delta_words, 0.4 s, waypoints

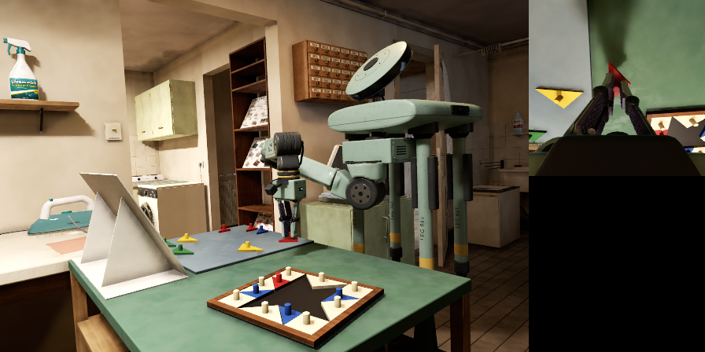R 65 221 991, 0 100 0, 67 0 -74, 9. Base. Camera 294, 0 6 100, 100 5 0

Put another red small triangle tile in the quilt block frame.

R right 33 near 164 cw 22 close 9 B500500500
